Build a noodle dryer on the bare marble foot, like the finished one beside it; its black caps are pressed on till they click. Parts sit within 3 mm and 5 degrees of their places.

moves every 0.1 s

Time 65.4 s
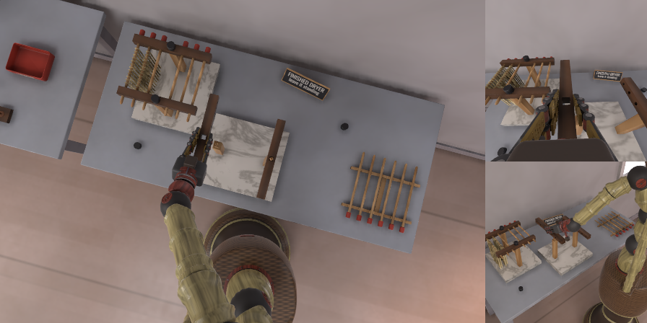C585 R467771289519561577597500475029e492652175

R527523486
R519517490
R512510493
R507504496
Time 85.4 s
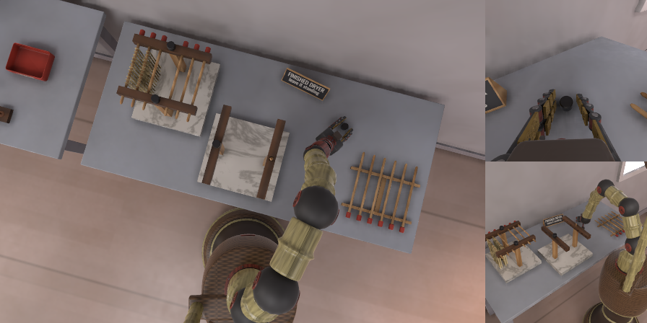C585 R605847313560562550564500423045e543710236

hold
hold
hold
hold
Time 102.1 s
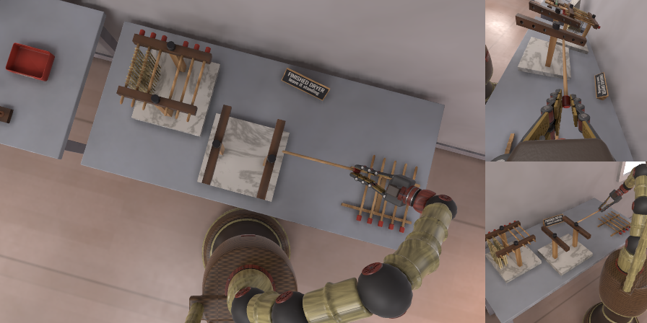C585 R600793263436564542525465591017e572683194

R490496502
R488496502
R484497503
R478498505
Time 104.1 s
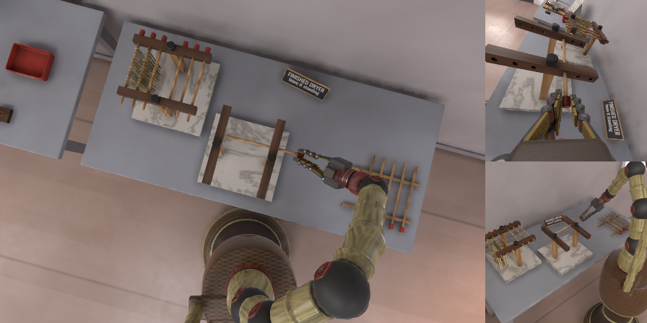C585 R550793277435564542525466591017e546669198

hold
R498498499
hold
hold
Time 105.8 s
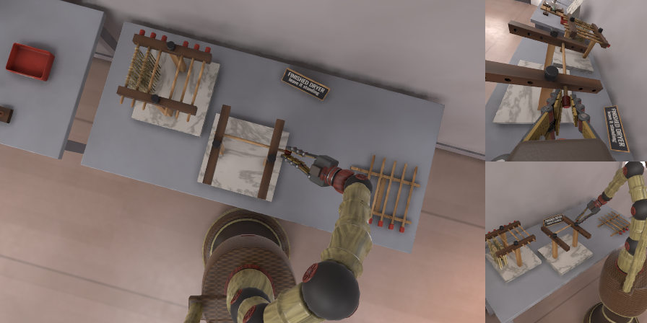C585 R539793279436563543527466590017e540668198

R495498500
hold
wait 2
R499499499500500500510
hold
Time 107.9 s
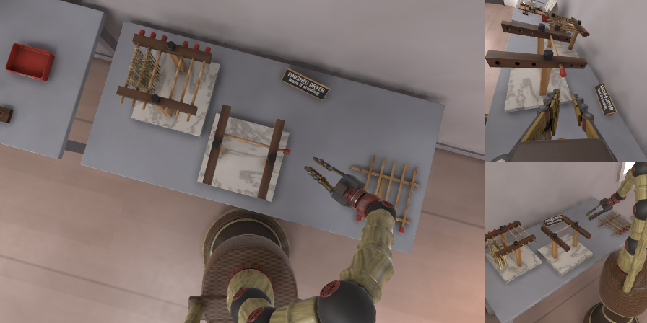C585 R562791267444560557550470581027e547667189

R533508473498518504500
R531509472498518504500
R530512472499519504500
R530513472499519504500
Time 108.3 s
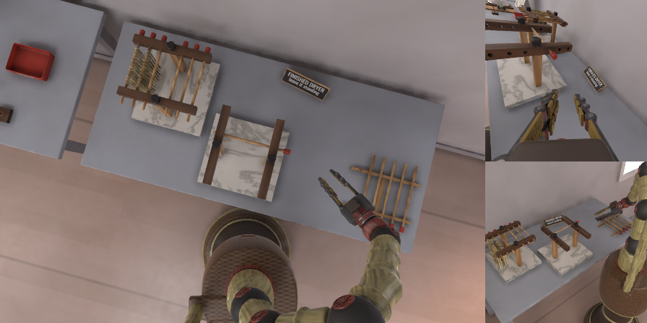C585 R575795255457558569572475565034e552668182

R529514471498518504500
R529515471498518504500
R528516471498518504500
R528516471498518504500
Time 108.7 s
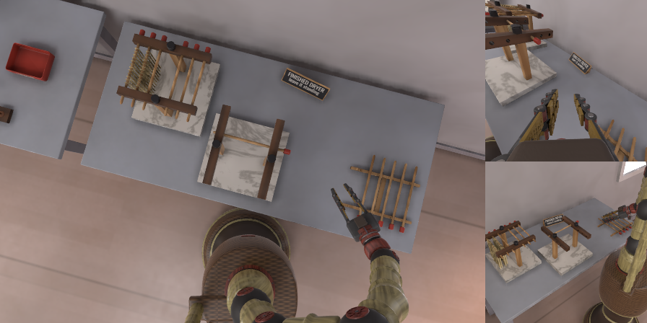C585 R588802244472557577587481545034e558670175

R528517471498518504500
R527518471498519504500
R527519471498519504500
R526519471499518504500
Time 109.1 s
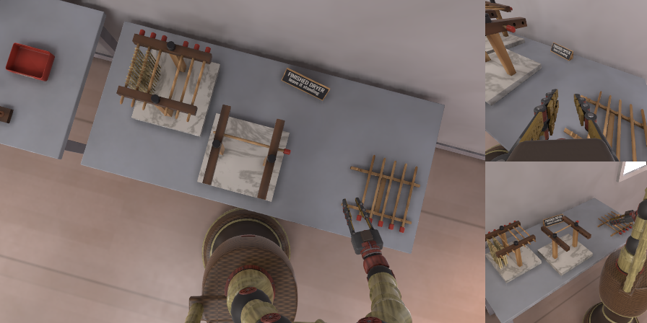C585 R599810232489558581597488521034e564674169

R526520471499518504500
R526522472498519504500
R524523473498519505500
R522525474498518504500
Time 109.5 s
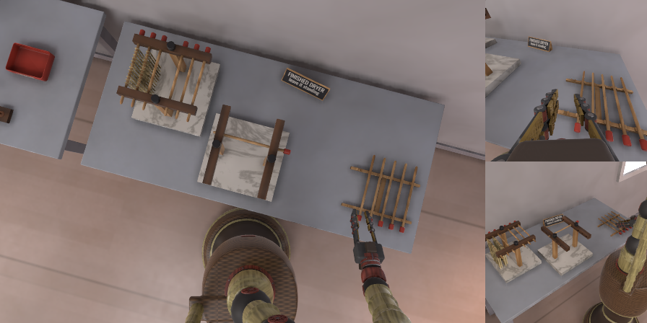C585 R610820221506559581600496496034e570679163

R520527477498518504500
R517527481498517504500
R511522487499513503500
R505515492499508501500
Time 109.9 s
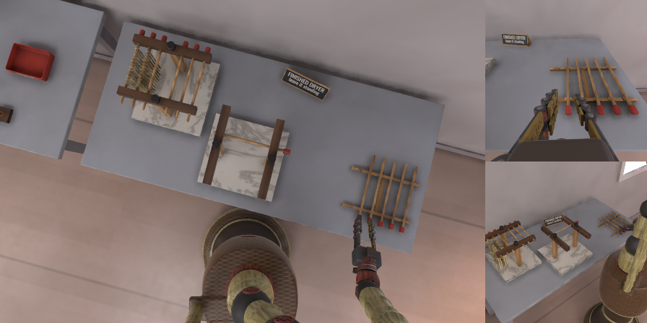C585 R617831214519561577597501475034e575686160

R502507496499504500500
hold
hold
Re495500501
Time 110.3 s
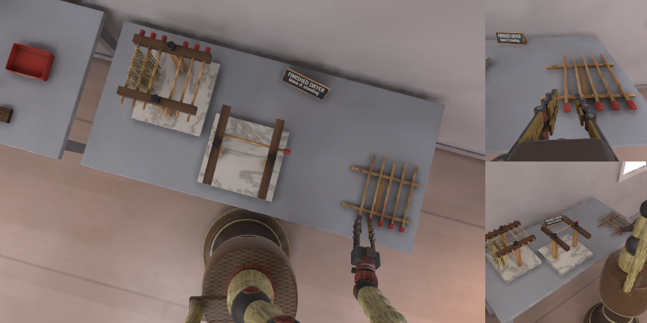C585 R617832213521561576596500473034e576688160

hold
hold
R500504502
R501511505
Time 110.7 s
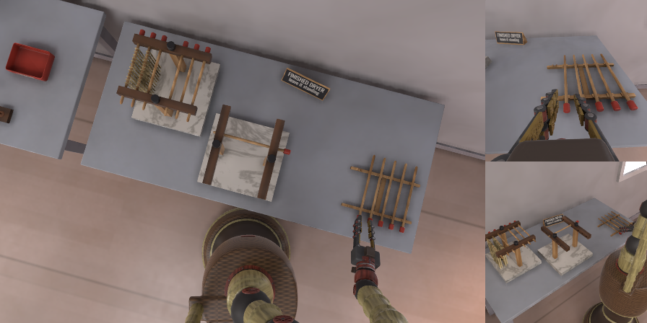C585 R617833214521561576596500473034e576688160

R501517506500500501500
R501518504
R501516502
R499515500
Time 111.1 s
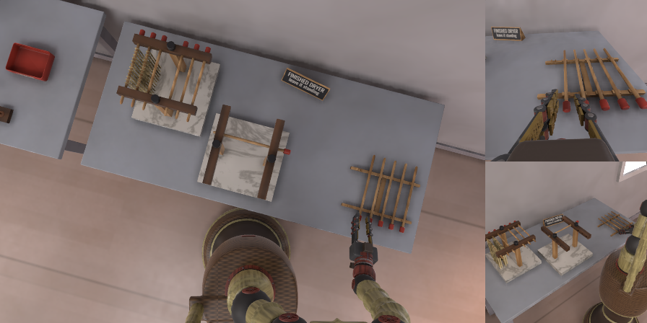C585 R618841216520562576596501473034e581695162

R499513499
R499512499
R500508499
R499505499
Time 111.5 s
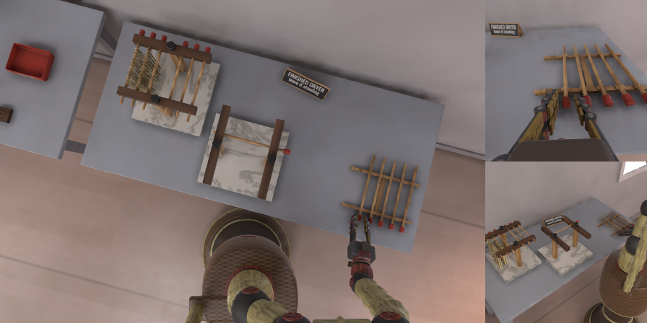C585 R618846216520562576596501473034e584700162

hold
R499499499
hold
R499499499500499500474
hold
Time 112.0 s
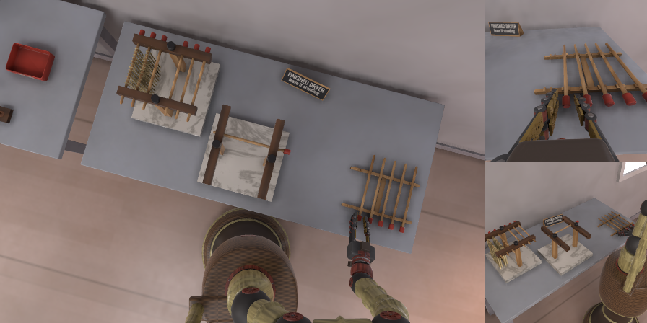C585 R618847216520562576597501474034e584701162

hold
hold
hold
hold
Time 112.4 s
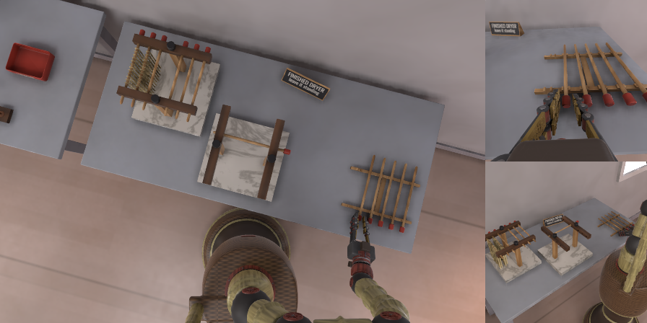C585 R618847216520562576597501474023e584701162

hold
hold
hold
hold
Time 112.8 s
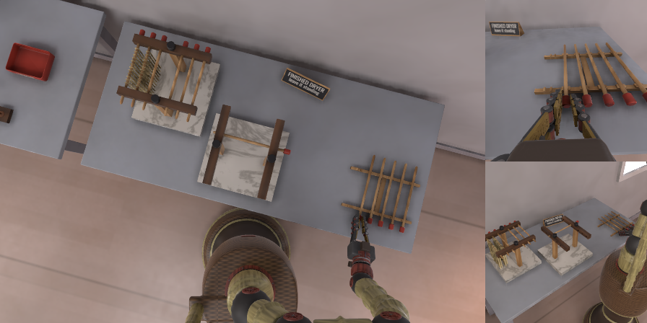C585 R618847216520562576597501474017e584701162

hold
hold
R499486499
R499473499
R499460499
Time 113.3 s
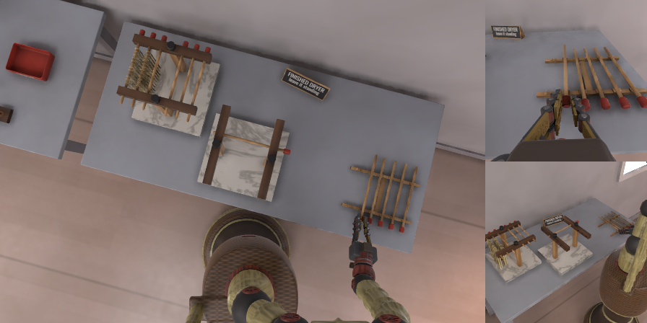C585 R618840216520562576596501474017e582696162

R499456500500500500500
R499462500
R500474500
R500487499
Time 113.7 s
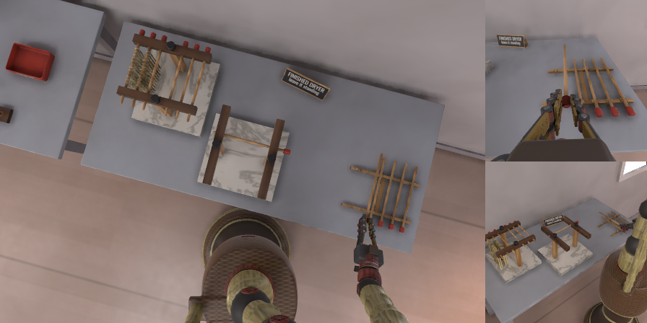C585 R618827216520562576596501474017e573684161

R500495499
hold
hold
B500499500
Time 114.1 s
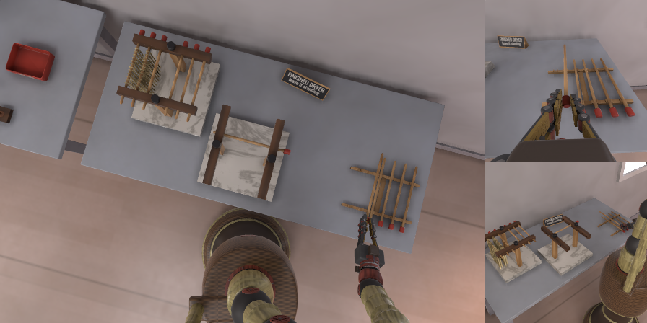C585 R618827216520562576596501474017e572684161

B498495500
B496486500
B493476500
B491467500
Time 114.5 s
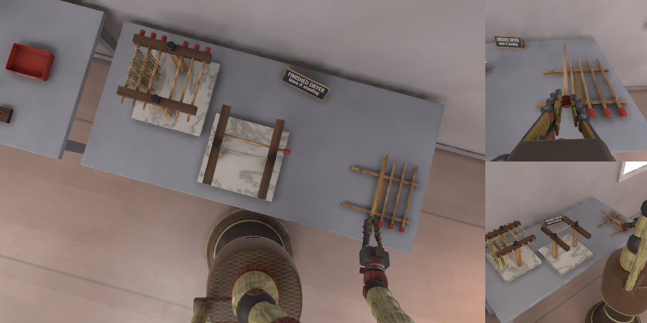C585 R624826214520562576596501474017e578684160

B489461499
B488457499
B487457499
B488459500
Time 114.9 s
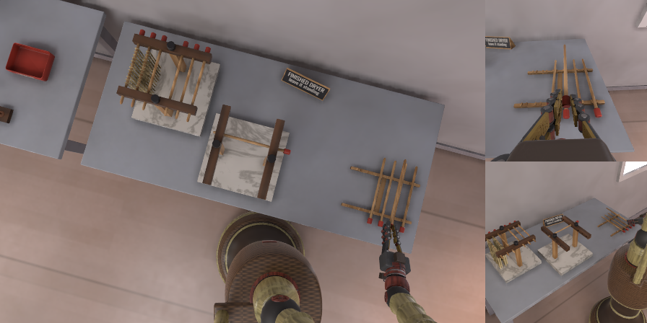C585 R643827209520562576596501474017e595684155

B489464500
B492471500
B494481500
B497491500
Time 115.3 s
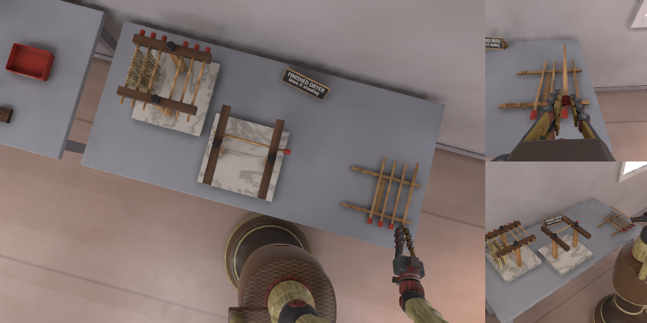C585 R653827206520562576596501474017e607683152

hold
hold
hold
hold
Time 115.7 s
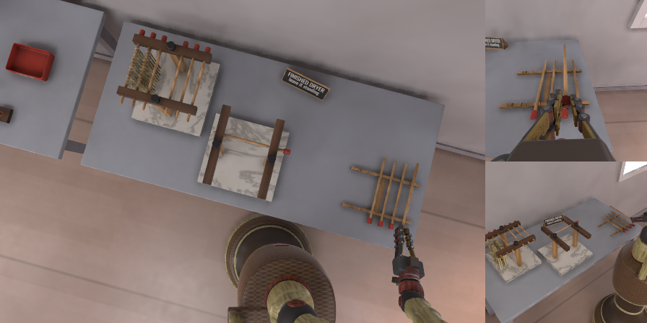C585 R653826206520562576596501473017e607683152

hold
hold
hold
R498484500500495500500
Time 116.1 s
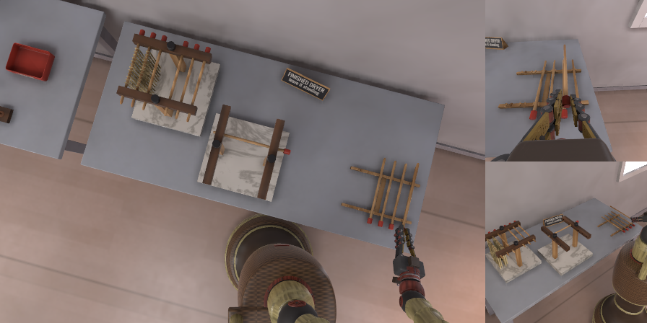C585 R653826206520562576597501474017e607684152

R497470500500489500500
R497458501500484500500
R494454502501482500500
R493451504501481500500
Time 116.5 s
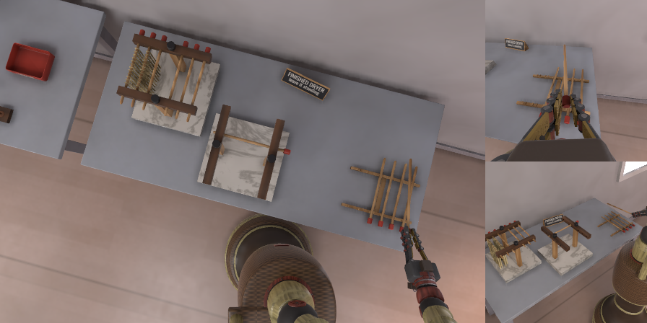C585 R651810207503562578600501496017e602675150

R490450505500481500500
R487451508500480500500
R485452510501480500500
R481456512501480501500
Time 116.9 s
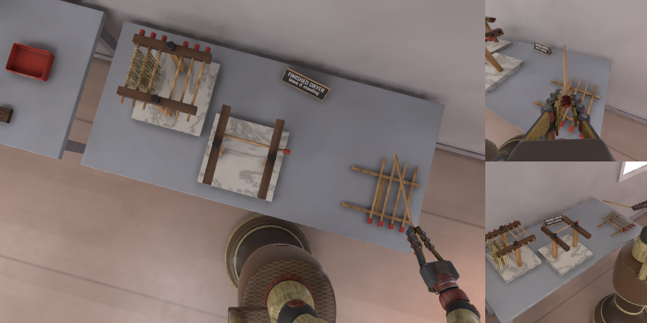C585 R647791211482562576597500522017e594666152

R478458514501481501500
R474461517501481500500
R471464520501481500500
R467470523501480501500
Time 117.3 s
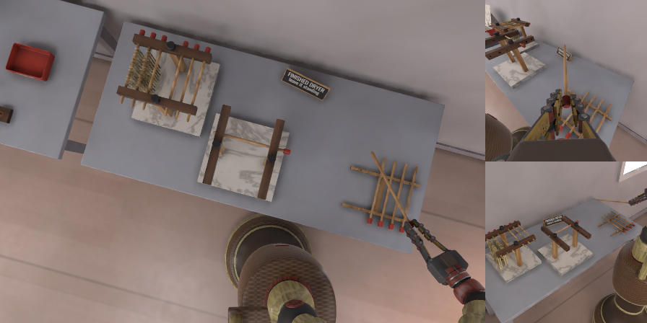C585 R636776218463562569588500547017e587661156

R465476525501480501500
R463484526501481500500
R461491526501481500500
R459498526501481500500
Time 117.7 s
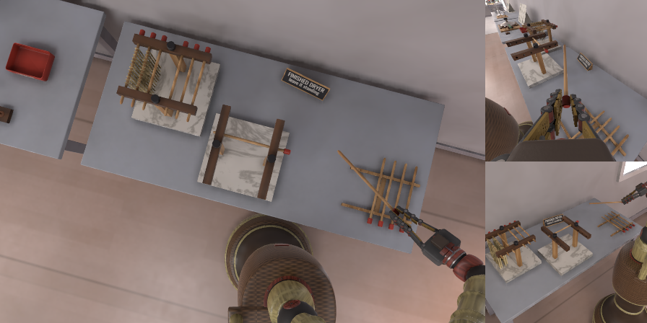C585 R621771229445562556572500570017e584660162

R460505525500481501500
R462512524500481501500
R464519522501482500500
R467524519501482500500
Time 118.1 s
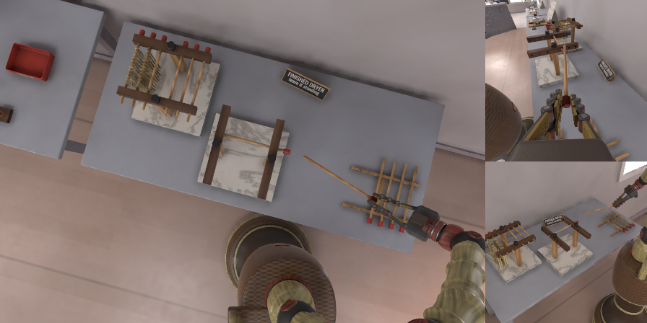C585 R606778239432562540551500586017e585663172

R469528515501482500500
R474530511501483500500
R479529507501486500500
R486522504500490500500
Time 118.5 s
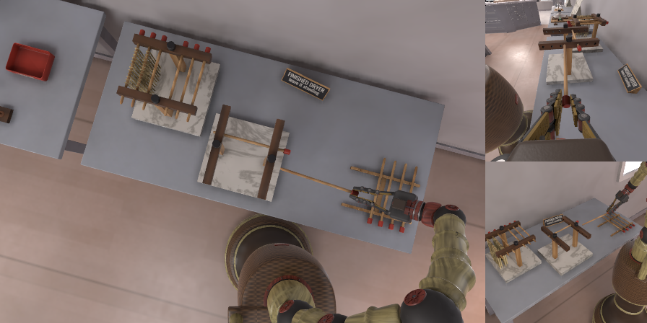C585 R596790244424561523530500596017e590670184

R491513501500494500500
R496505499
R498500499
R499498499500500499500
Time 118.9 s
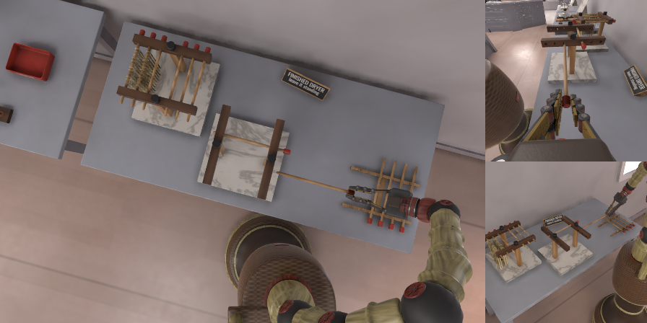C585 R595793244424561521526500597017e591672187

hold
hold
R498498500
R496497500
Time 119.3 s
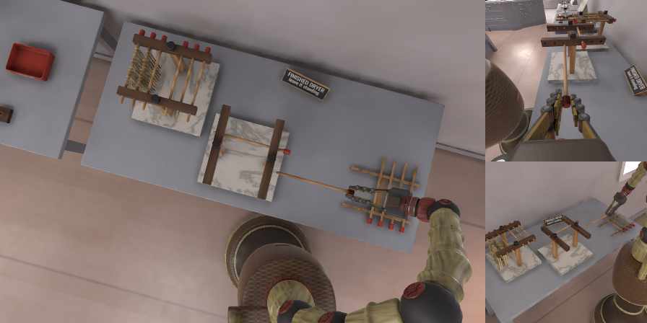C585 R595793245424562520526500597017e591672187

R493497501
R491497501
R488497502500499500500
R485497502
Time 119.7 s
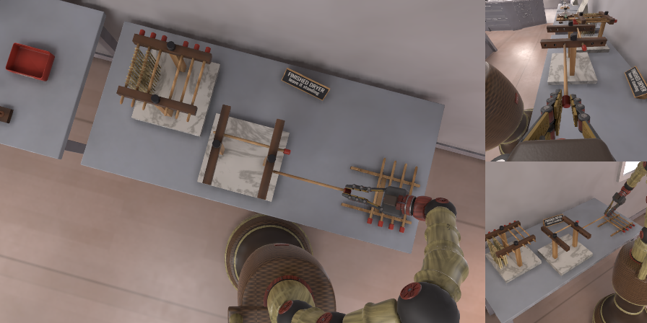C585 R591792246424562520525500597017e589671187

R477498505
R469498507
R462498509
R459498509
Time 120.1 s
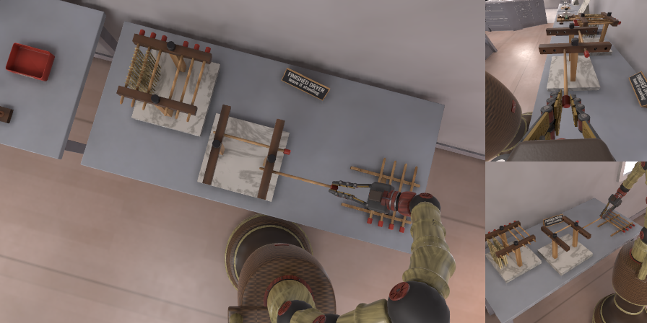C585 R578792249424562520525500597017e583669188

R458498510
R458498510
R458498510
R458498510
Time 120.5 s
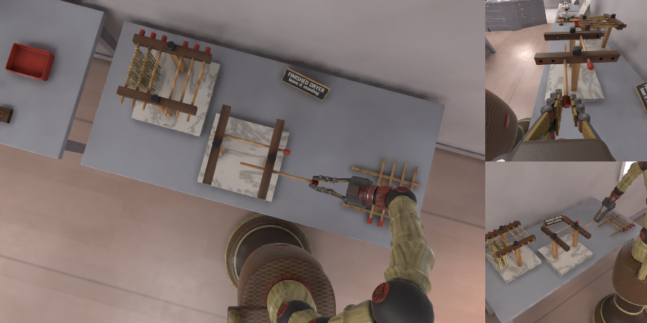C585 R561792254424562519525500597017e574666190

R458498510
R460498509
R469498507
R479498504
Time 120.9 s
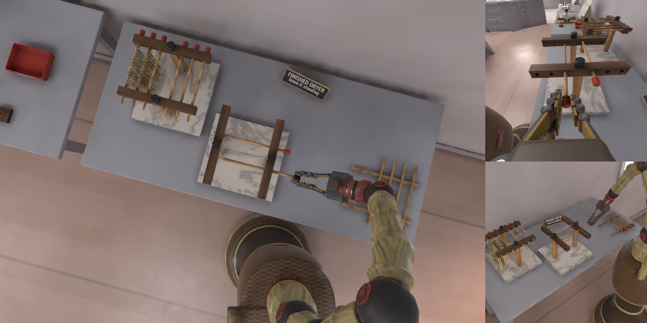C585 R546792257424562519525500597017e567664191

R491498502
R497498500
hold
hold
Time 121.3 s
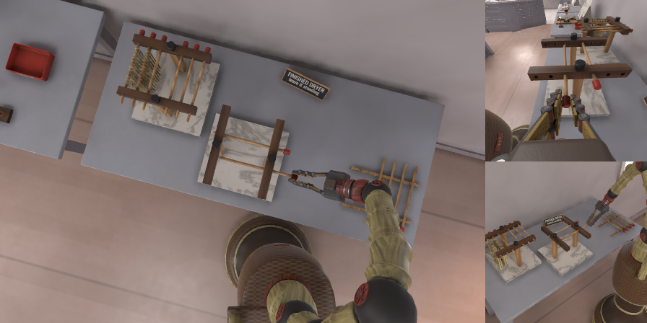C585 R545792258424562520525500597017e565664191

hold
hold
R501499499
hold
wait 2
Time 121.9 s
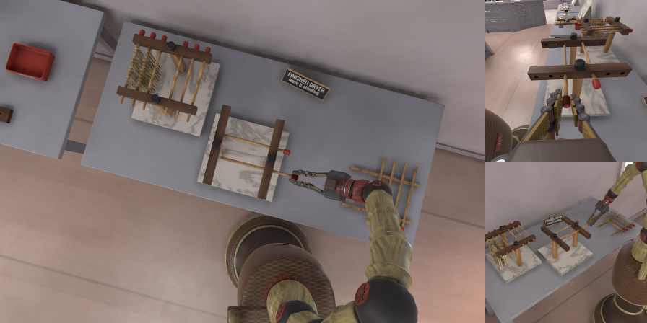C585 R545792258424562520525500597017e566664191

hold
R498499499
R497499499501501501500
R495500500
R492499501
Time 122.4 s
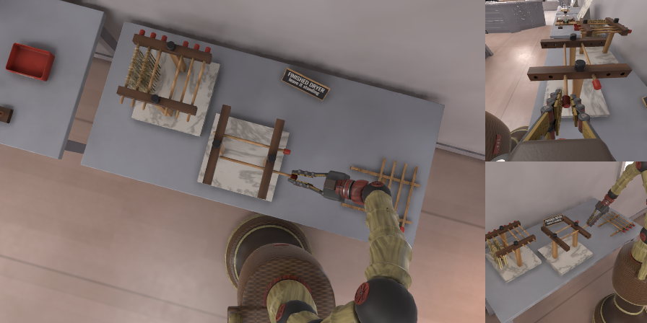C585 R544793258424561521526500597017e566664191

R488499502
R486498502
R485498502
R485498503
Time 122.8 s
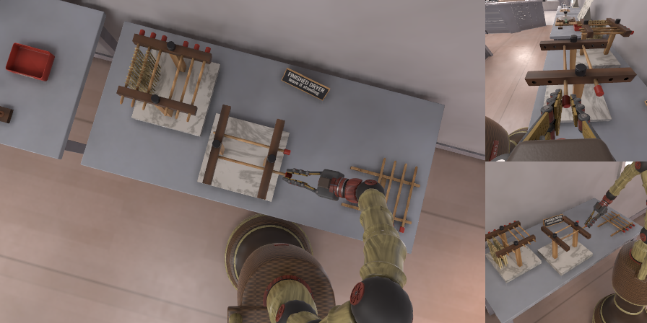C585 R539793259424561521526500597017e563664192

R485499503
R488499502
R492498501
R496498500
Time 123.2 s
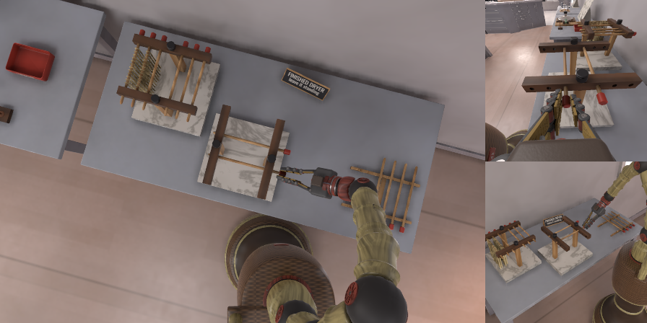C585 R534793261424561521526500597017e561664192

hold
R500498499
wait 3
R500499499500500500510
hold
hold
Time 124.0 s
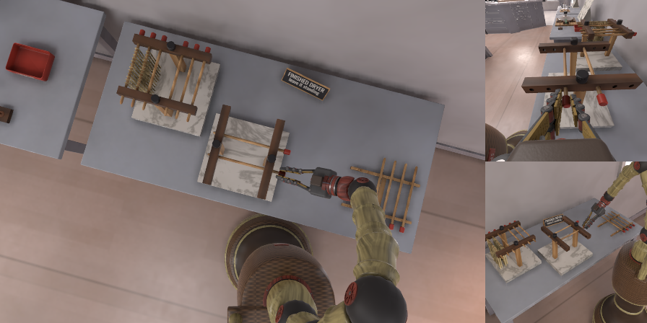C585 R534793261424561520526500597017e561664192

R499498499
hold
hold
hold
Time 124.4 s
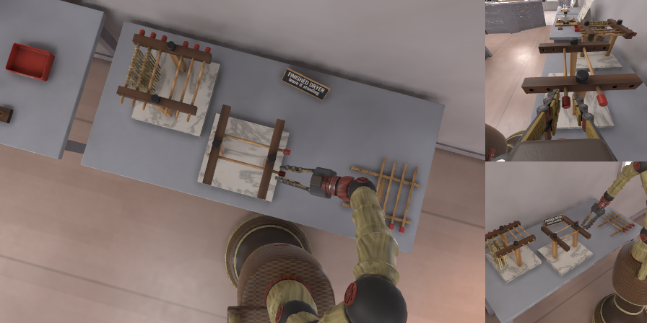C585 R534793261424561521526500597027e561664192

hold
R510496496
R522492493500501500500
R532490490500504500500
R537491487500507500500
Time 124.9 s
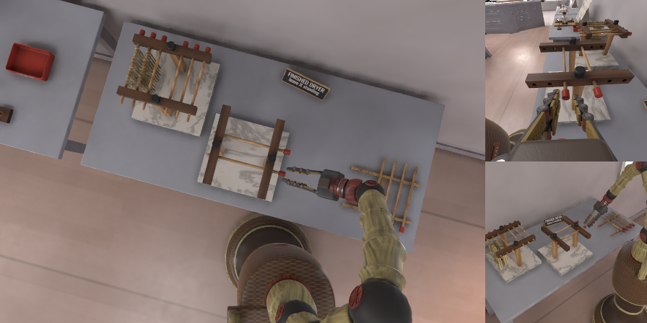C585 R542791259424561522528500596027e563663189

R539494485500511500500
R540498483500515500506
R540502481500518500500
R540505480499519500500
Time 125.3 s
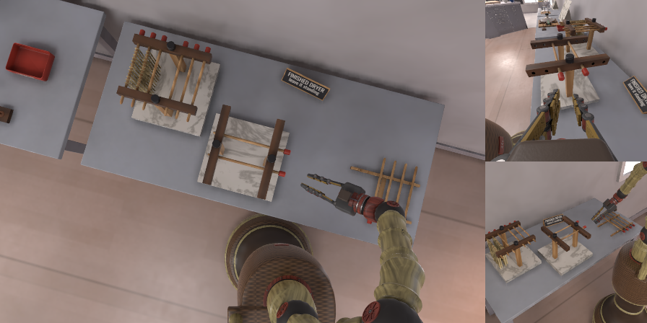C585 R558790252430561537547500588027e568661181

R539509479499519499500
R539511479500519499500
R538513478500519499500
R537514477499519500500
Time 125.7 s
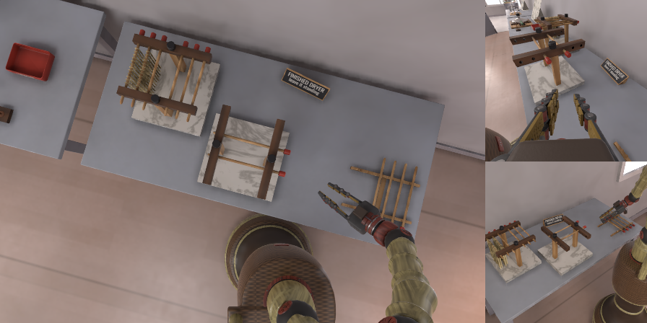C585 R575794244442561555569500573033e573661174

R536516478499519499500
R536517477499519499500
R536517477500519499500
R536517477500519500500
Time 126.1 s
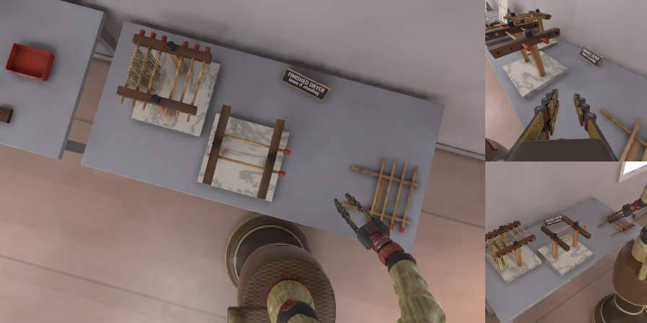C585 R590801235459561568585500552033e579664168

R535518477499519500500
R535520477499520499500
R534520477499520499500
R533521476499519499500
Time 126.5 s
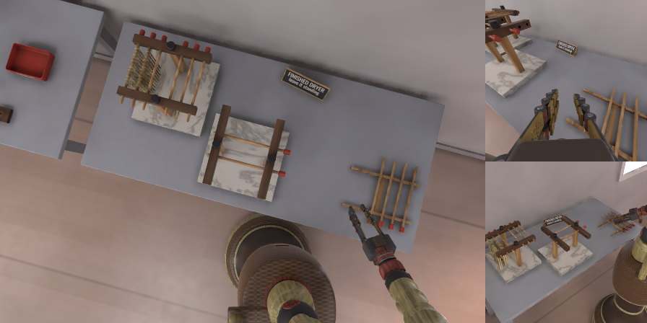C585 R605809226479561576596500527033e587668162

R533522476499519500500
R533523477499519499500
R532525478500520499500
R530526479500520500500
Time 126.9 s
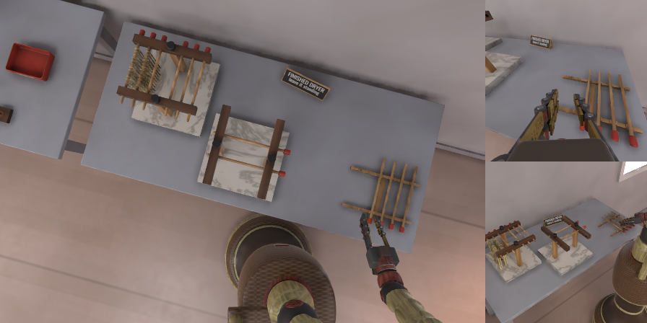C585 R619819217499561579600500501033e595675158

R526529481499519500500
R522529484499517499500
R515523488499514499500
R508516492499509500500
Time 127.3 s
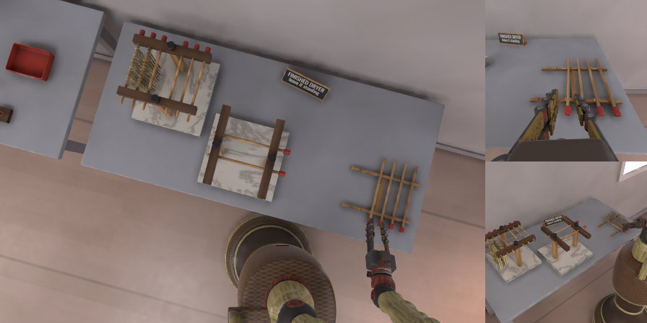C585 R628830211518561577597500478033e602684155

R503507496499505500500
hold
hold
R498499500
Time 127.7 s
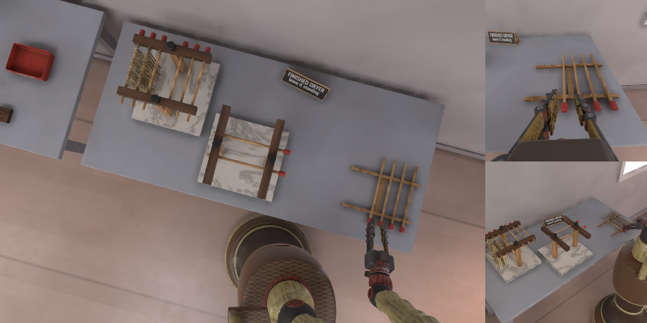C585 R629832210521562576596500473033e603686156

R499500500
R499507503
R499514506501500500500
R498520507
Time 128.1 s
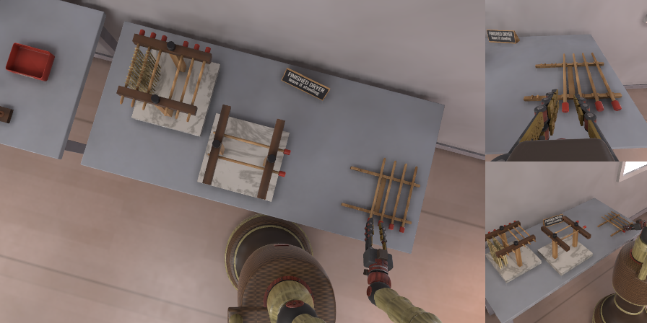C585 R629835212521562576596500474033e605689157

R499521504
R499519501500500500500
R499516500
R499512499
